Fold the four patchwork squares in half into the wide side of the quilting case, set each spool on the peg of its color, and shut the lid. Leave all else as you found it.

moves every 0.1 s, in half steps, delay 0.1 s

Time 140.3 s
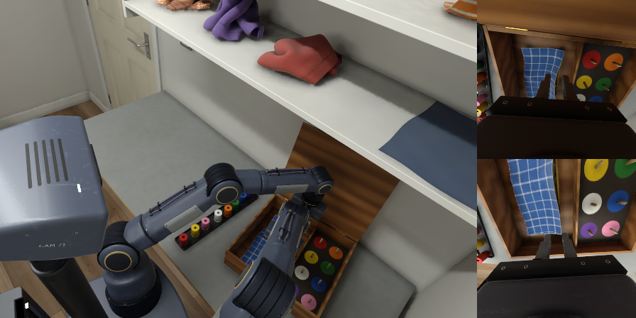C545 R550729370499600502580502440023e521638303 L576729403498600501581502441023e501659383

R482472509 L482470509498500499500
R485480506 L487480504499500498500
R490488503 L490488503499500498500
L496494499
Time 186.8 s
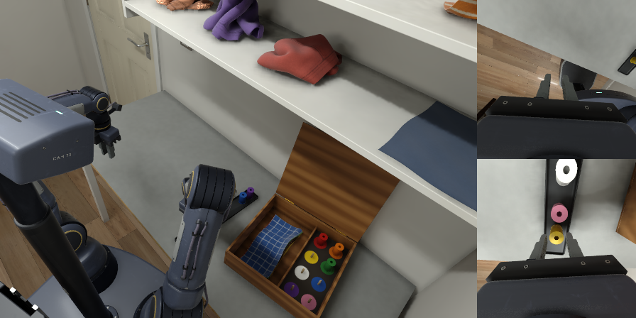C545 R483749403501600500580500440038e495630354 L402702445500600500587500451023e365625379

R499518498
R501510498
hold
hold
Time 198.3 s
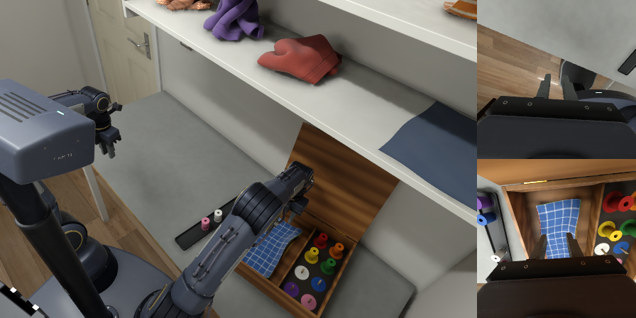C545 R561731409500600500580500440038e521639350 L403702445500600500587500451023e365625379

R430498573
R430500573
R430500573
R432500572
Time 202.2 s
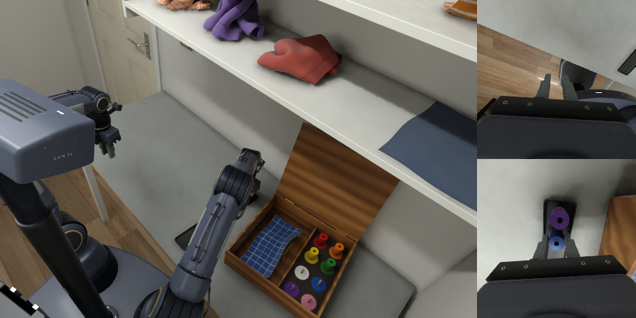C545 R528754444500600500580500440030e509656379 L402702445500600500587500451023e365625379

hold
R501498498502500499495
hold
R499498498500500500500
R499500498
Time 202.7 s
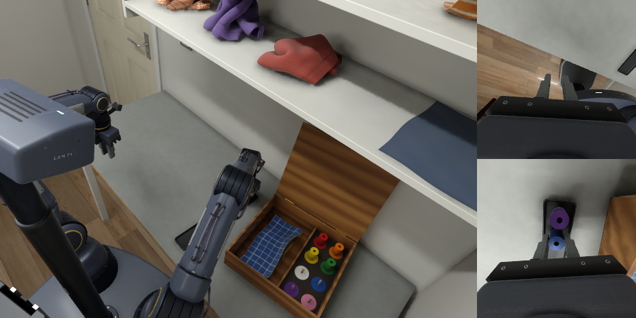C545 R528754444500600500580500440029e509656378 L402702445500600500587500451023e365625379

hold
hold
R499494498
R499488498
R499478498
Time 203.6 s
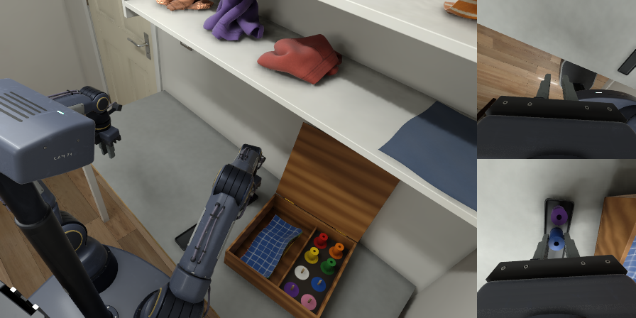C545 R528747444500600500580500440029e509653377 L402702445500600500587500451023e365625379

R505428488
R518426470
R533432451
R547450432
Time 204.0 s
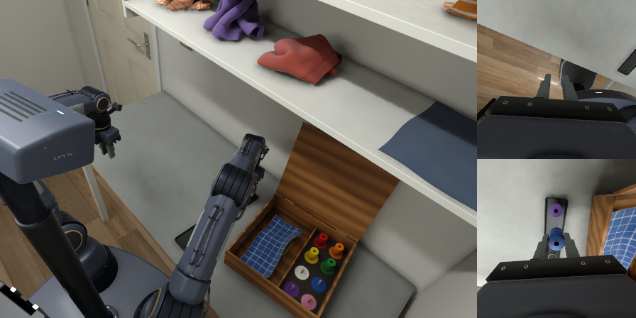C545 R529734442500600500580500440029e508647371 L402702446500600500587500451023e365625379

R555470419
R558488412
R559496410
R559500412
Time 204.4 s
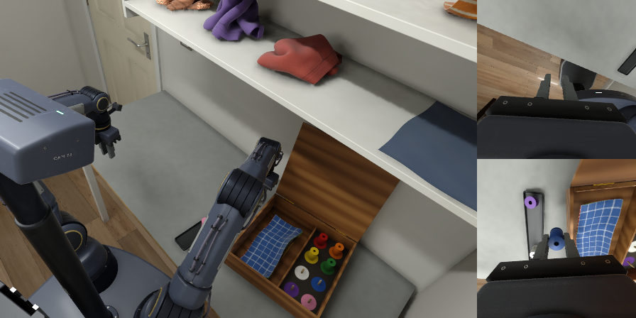C545 R540726427500600500580500440029e513639358 L402702445500600500587500451023e365625379

R561500409
R561498409
R559498410
R558498414
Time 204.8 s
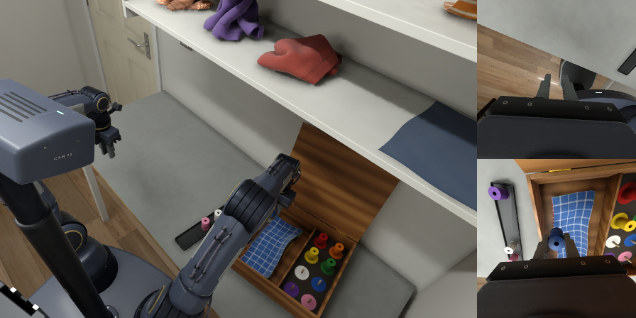C545 R553727408500600500580500440029e517635346 L402702445500600500587500451023e365625379

R559498412
R558498412
R561498409
R558498412
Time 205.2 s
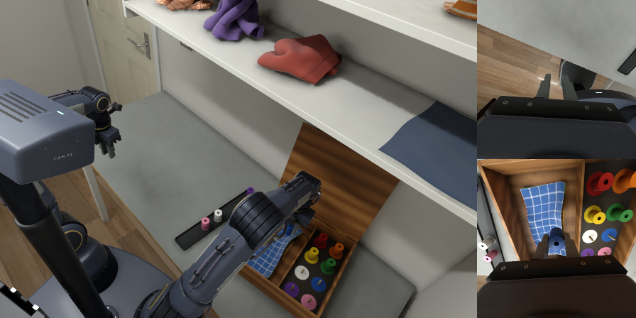C545 R566726390500600500580500440029e520633336 L403702445500600500587500451023e365625379

R558500412
R558500414
R555500419
R551504425
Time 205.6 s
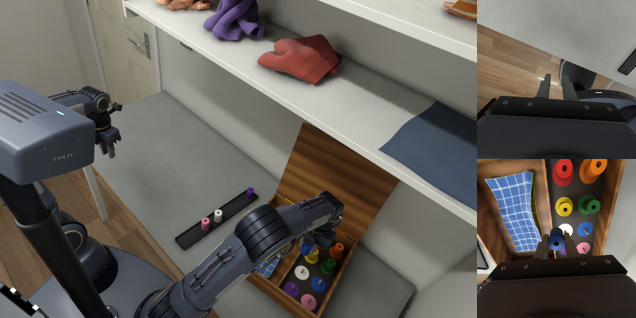C545 R578727372500600500580500440029e523633329 L403702445500600500587500451023e365625379

R543512433
R536520446
R527526459
R515530475
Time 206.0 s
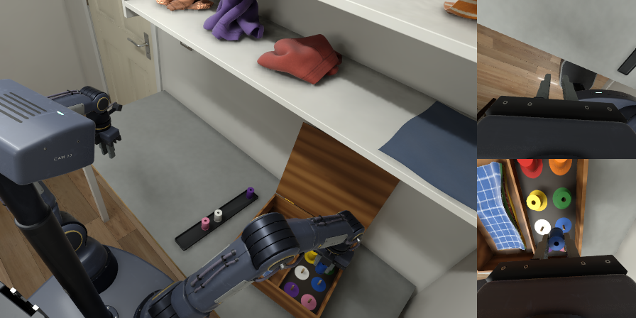C545 R588729359500600500580500440029e526635326 L403702445500600500587500451023e365625379

R506530486
R500522494
R499512498
hold
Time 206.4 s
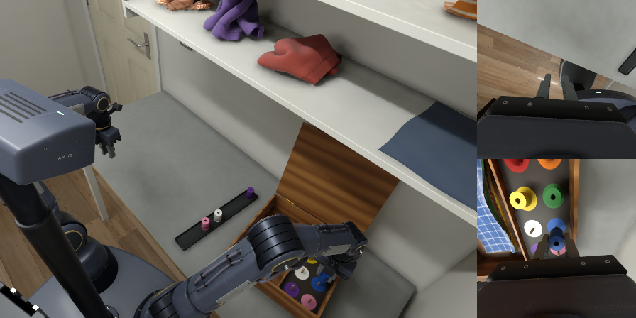C545 R590735355500600500580500440029e529637326 L403702445500600500587500451023e365625379

R498500499
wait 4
R498498501
hold
hold
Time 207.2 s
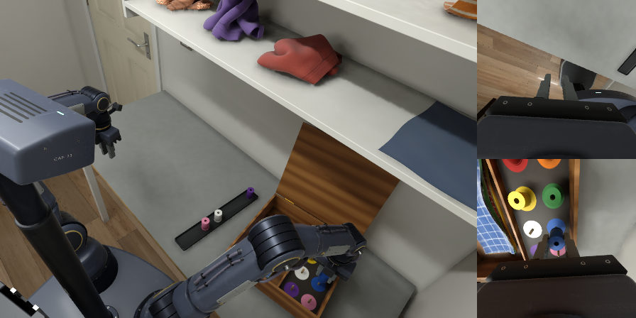C545 R590736355500600500580500440029e529637327 L403702445500600500587500451023e365625379

hold
R498502499
R498504499
R498508499
R498510499
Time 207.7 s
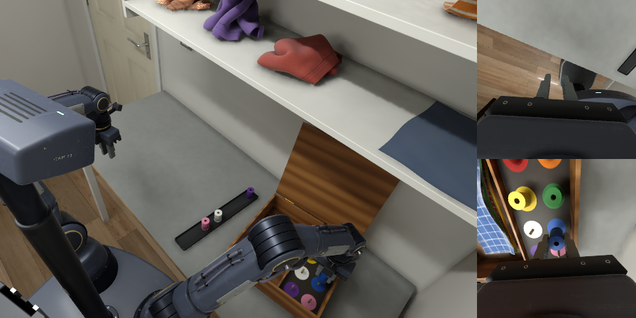C545 R590737355500600500580500440029e529637327 L403702445500600500587500451023e365625379

R498510499
R498510499
R498510501
R498510501
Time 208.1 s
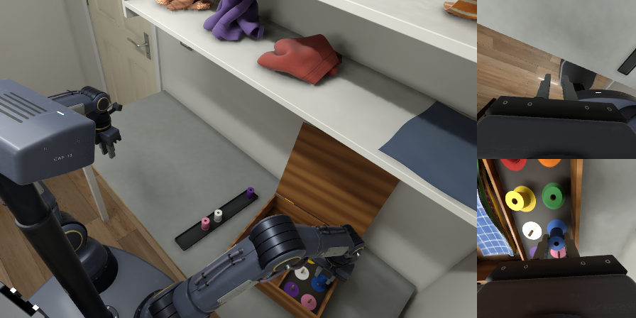C545 R590739355500600500580500440029e530638327 L403702445500600500587500451023e365625379

R499508498
R499508498
R499508498
R498510499
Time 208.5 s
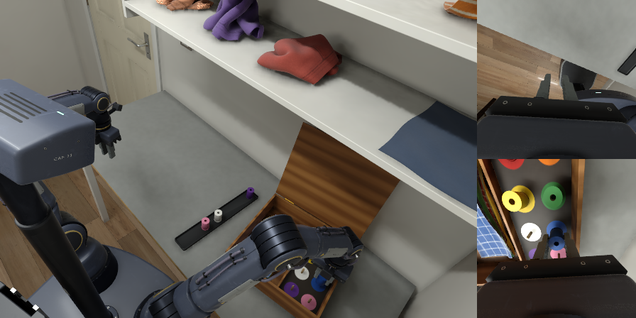C545 R590741355500600500580500440029e531638328 L403702445500600500587500451023e365625379

R498510499
R498510499
R499510498
R499510498
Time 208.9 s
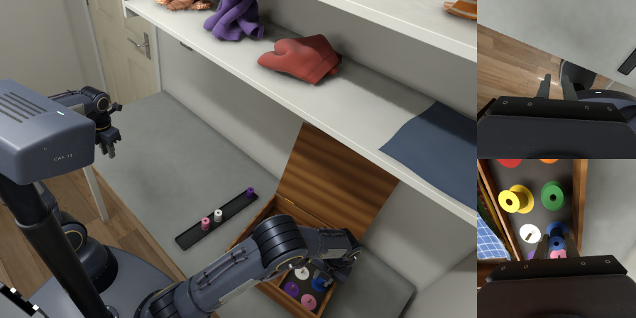C545 R589744355500600500580500440029e531639329 L403702445500600500587500451023e365625379

R500508500
R498508501
R498498499
hold
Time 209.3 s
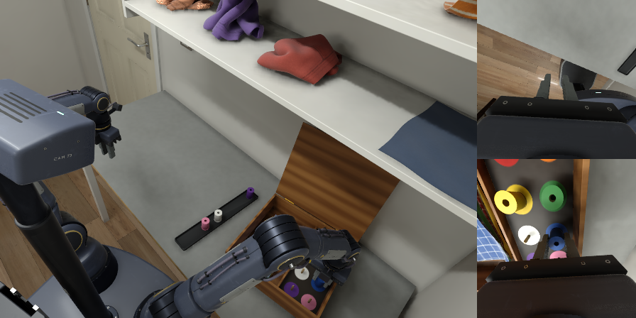C545 R590745355500600500580500440029e532640329 L403702445500600500587500451023e365624379

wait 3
R499498498500500500510
R499498498500500500509
hold
hold
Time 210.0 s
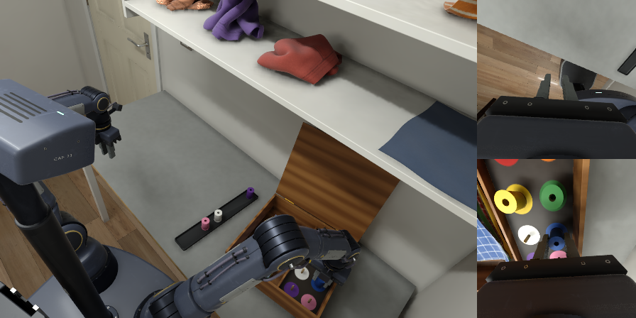C545 R590745355500600500580500440029e532640329 L403702445500600500587500451023e365625379

hold
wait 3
R498494501
R498488501
R499476498
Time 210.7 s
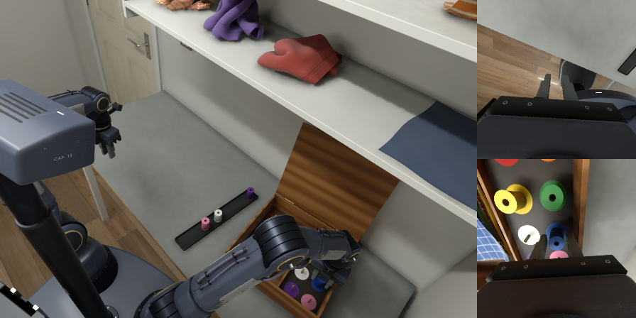C545 R590745355500600500580500440038e532640329 L403702445500600500587500451023e365625379

R499466498
R494454502
R486450508
R469456522
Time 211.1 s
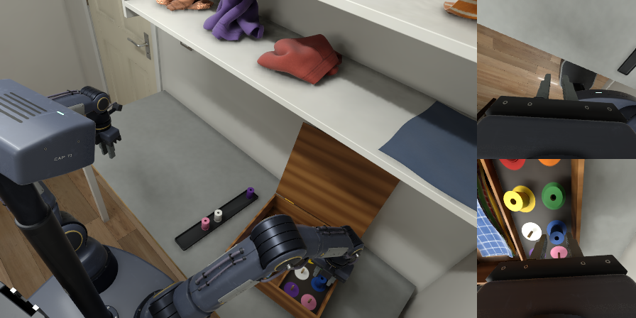C545 R589739355500600500580500440038e530637327 L403702445500600500587500451023e365625379

R451464537
R432478551
R421488559
R414496563
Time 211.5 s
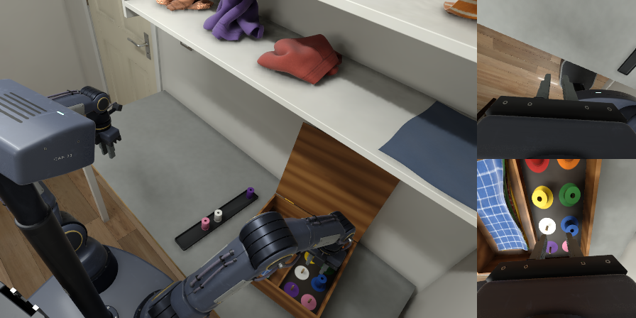C545 R580731363500600500580500440038e523633326 L403702445500600500587500451023e365625379

R416498562
R416498562
R416498562
R416498562
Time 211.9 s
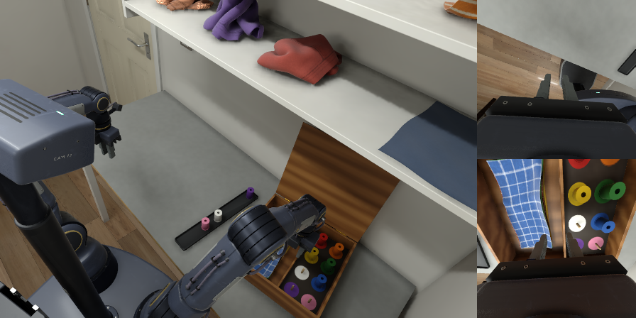C545 R563731376500600500580499440038e518630327 L403702445500600500587500451023e365625379

R414500563
R416500562
R416500562
R418498562
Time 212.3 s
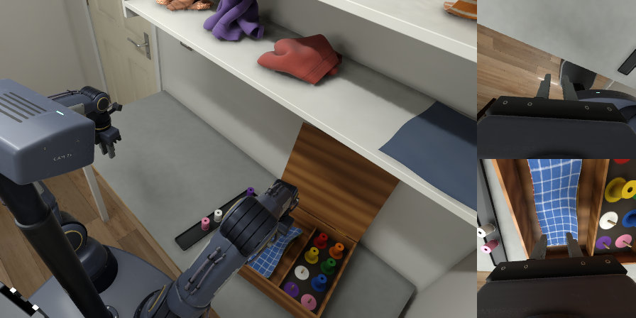C545 R545731389500600499580499440038e514629332 L403702445500600500587500451023e365625379

R416498562
R414498563
R416500562
R418500562
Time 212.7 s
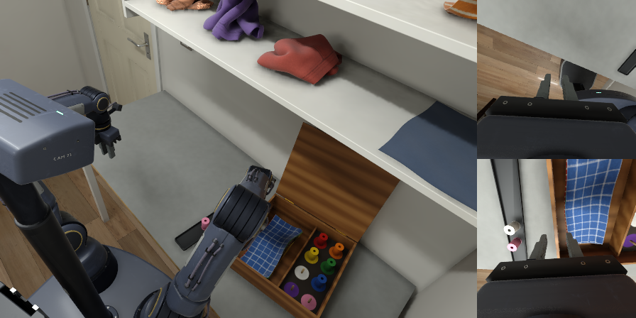C545 R528731402501600499580499440038e510629339 L402702445500600500587500451023e365625379

R419502559
R428508553
R434518546
R451528537
